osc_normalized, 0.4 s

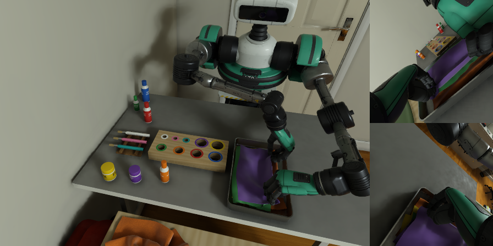R 460 129 41, 2 -28 -96, -6 96 -28, 0, tips 16 45 122, 22 57 125, 4 55 124, -13 51 121, -28 53 109. L 637 140 40, 1 -27 -96, 9 96 -27, 0, tips 15 -42 123, 21 -55 126, 4 -54 125, -13 -49 122, -28 -51 109. Base. Camera 1112 10 630, -75 -24 -61, -31 95 1

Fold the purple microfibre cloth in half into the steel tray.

[0.002, 0.014, -0.007, 0.072, 0.000, -0.003, 1.00, 0.000, 0.000, 0.000, 0.000, 0.000, 0.000, 0.000, 0.000, 0.000, 0.000, 0.000, 0.000, 0.000, 0.000, 0.000, 0.001, 0.018, -0.005, 0.069, 0.004, 0.040, 1.00, 0.000, 0.000, 0.000, 0.000, 0.000, 0.000, 0.000, 0.000, 0.000, 0.000, 0.000, 0.000, 0.000, 0.000, 0.000, 0.000, 0.000, 0.000]
